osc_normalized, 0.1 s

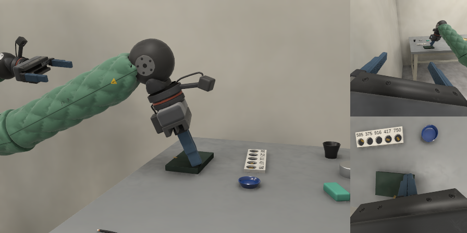R 647 -568 847, 30 -23 -93, -63 -78 -1, 0. L 574 40 988, 54 -84 -7, -82 -51 -26, 110. Camera 207 -1166 1093, 54 81 -21, 83 -56 -3

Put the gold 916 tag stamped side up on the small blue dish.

[0.001, -0.001, 0.005, 0.000, 0.000, 0.000, 0.78, 0.003, 0.000, -0.002, 0.000, 0.000, 0.000, -1.00]
